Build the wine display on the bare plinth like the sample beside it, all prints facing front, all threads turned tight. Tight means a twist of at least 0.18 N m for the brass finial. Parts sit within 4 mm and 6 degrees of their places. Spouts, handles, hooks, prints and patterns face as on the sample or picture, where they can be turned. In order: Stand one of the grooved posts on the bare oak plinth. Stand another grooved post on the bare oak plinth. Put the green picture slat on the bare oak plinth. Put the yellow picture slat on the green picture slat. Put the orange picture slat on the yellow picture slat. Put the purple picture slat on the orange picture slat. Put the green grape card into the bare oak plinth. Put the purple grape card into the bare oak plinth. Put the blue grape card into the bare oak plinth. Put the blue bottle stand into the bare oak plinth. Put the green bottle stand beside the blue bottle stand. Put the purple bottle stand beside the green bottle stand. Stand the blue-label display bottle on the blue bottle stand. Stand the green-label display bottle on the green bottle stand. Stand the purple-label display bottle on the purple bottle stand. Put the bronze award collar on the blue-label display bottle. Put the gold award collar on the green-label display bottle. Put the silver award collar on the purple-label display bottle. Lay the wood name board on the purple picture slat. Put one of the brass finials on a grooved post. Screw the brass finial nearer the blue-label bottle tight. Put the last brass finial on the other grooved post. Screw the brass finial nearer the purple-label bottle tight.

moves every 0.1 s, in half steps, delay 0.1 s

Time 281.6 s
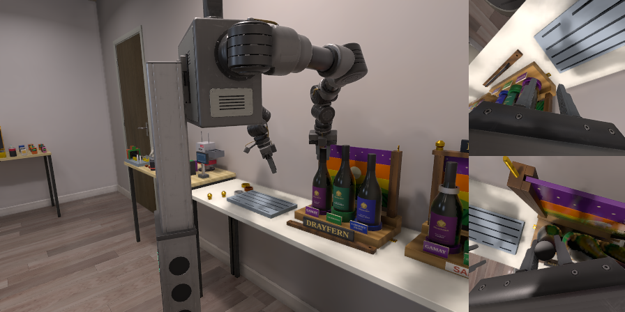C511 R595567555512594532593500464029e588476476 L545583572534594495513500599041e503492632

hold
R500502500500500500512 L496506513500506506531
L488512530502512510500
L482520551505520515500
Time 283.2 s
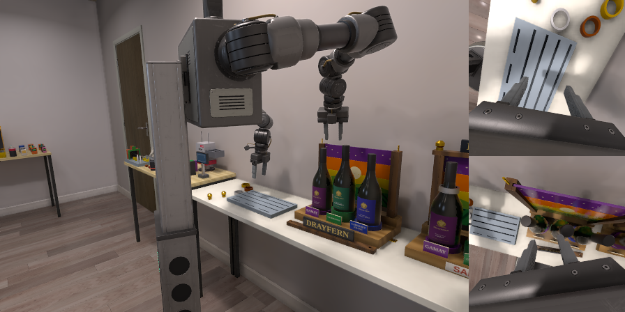C511 R601541530515594531590500456041e599455452 L528603622489599512573500568072e499490634

R524470396499512501500 L477526580519530515500e522510491
R524474396499512501500 L478526581520532514500e507522493
R525478395500510500500 L478528581522532512500e497528494
R525484395500510500500 L478526578520530511500e494528495
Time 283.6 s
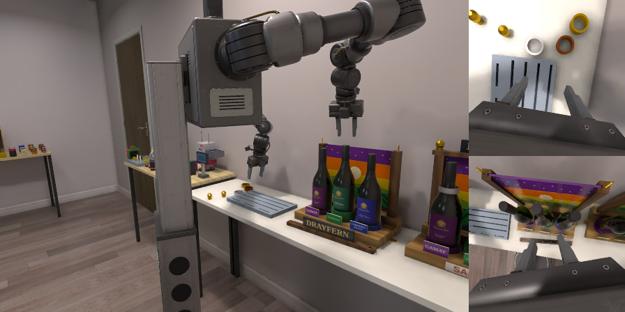C511 R606535509518594530586500449041e603451431 L524608639483594529587500550072e501493632

R527490393499512501500 L480524580521530509500e487528496
R525498392499512501500 L481524581523530508500
R524506393499510501500 L482526580523530508500
R525510395500510500500 L484526575521530506500e482530496
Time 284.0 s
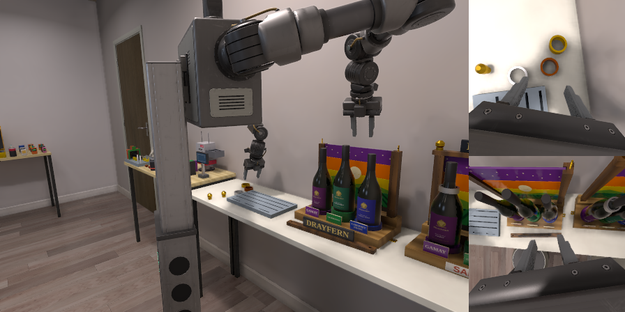C511 R611534484520594528581500442041e603451409 L520614658486587548596501527072e500499631

R525516392500512500500 L485530568521528504500e480532495
R524518393500512500500 L487534546514518500500
R524516393497512500500e475514404 L495536523507510498500
R524518393497510500500e468512406 L500524506
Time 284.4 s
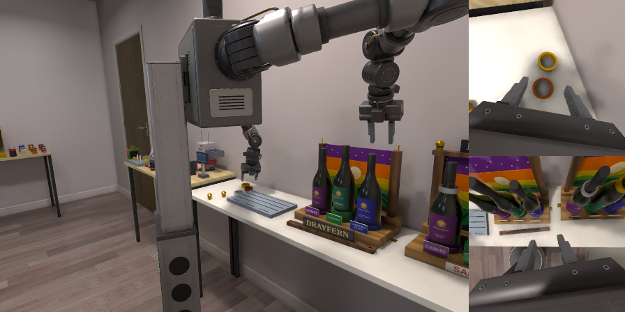C511 R616538462522594526576500435041e599454388 L518621666491582556599500516072e498505629

R527518396500510500500e462512409
R520514415500508500500e467518427 L501502499500500500500
R513508440500506500500e475510448
R505504469e487504476
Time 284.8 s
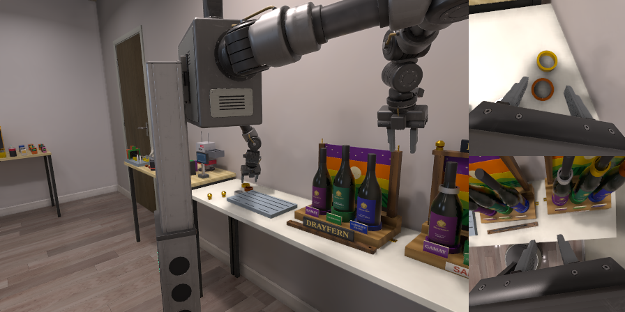C511 R620541445523594525573500431041e592457372 L518622666491582557599500516072e498507629

Re496502493
hold
hold
hold
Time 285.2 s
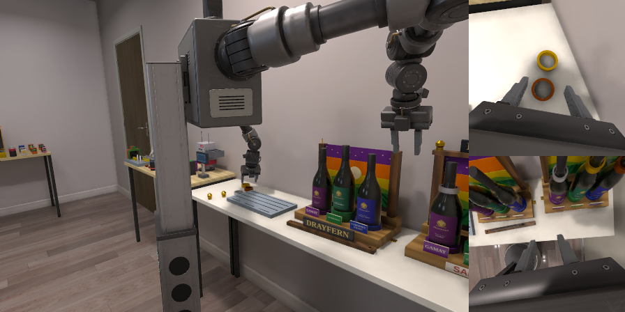C511 R620540446523594525573500431041e591457371 L518622666491582556599500516072e498507629

hold
hold
R500500500
hold
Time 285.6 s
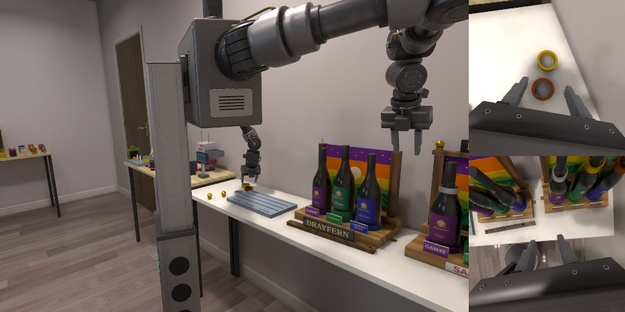C511 R620540445523594525573500431041e591457371 L518622666491582557599500516072e498507629

hold
L497512500
L497524500
L494540500
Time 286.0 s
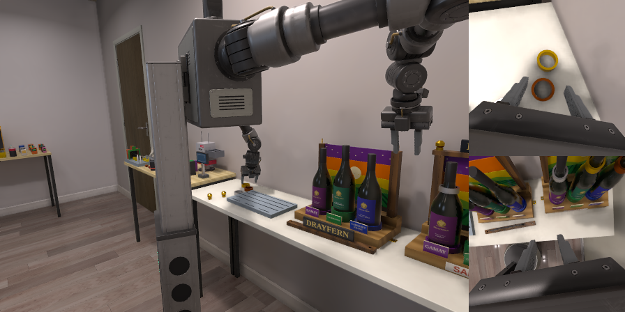C511 R620540445523594525573500431041e591457371 L518625666491582557599500516072e499509628

L497546500
L497542500
L500530500
R500500500 L500514500
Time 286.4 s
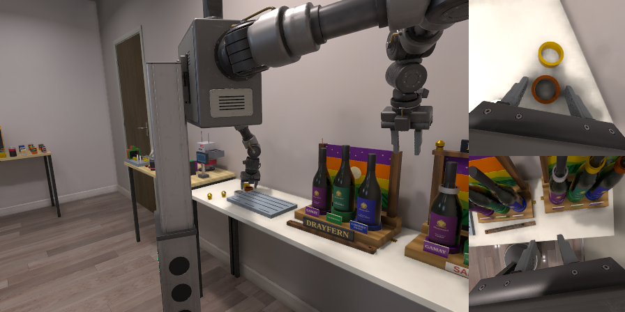C511 R620540445523594525573500431041e591457371 L517633666491582556599500516072e501516623

hold
hold
hold
L500500500500498500495
hold
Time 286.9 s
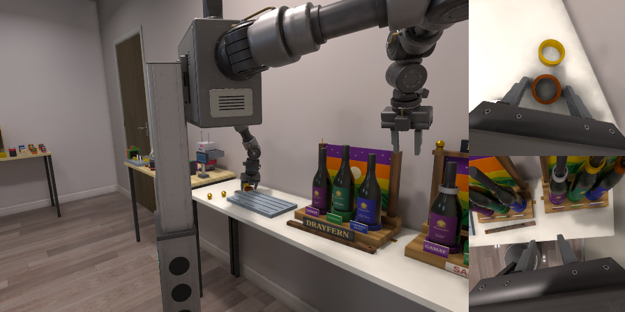C511 R620540445523594525573500431041e591457371 L517633666491582556599500516072e501517623

L500500500500500500495
L499500501500500500495
L499500501500500500495
L500500500500500500495
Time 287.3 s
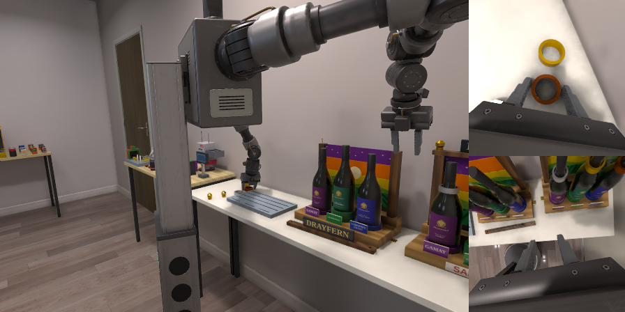C511 R620541445523594525573500431041e591457371 L517634666490582556599500517059e501517622

L500498500500500500495
L500498500500500500495
L500500500500500500495
hold
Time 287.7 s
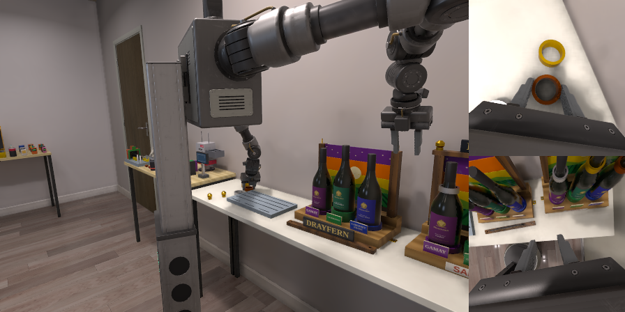C511 R620540445523594525573500431041e591457371 L517634666491582556599500517052e501517623

L499500499500500500495
hold
L500484500
L501458499
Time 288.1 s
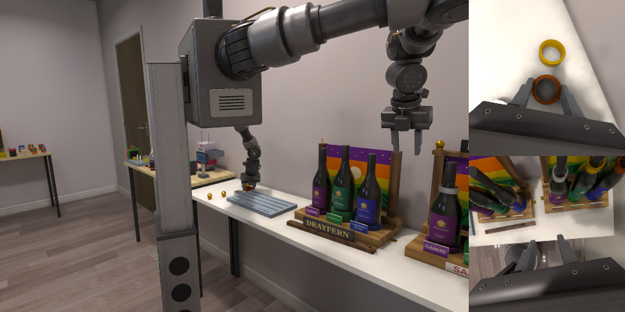C511 R620541445523594525573500431041e591457371 L517631666491582556599500517052e501516623

L510434487500504500500e474444536
L523422470500510500500
L540424449500516500500
L553430432500522500500
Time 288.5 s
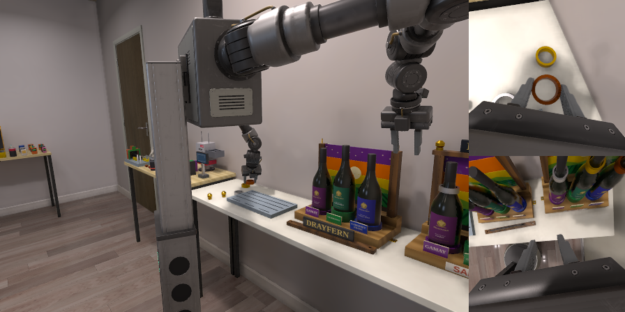C511 R620540445523594525573500431041e591457371 L523616659496582557600500508052e496504630

L562436423501524501500
L563438422501524501500
L564438420500524500500
L561440421500524500500e542478493
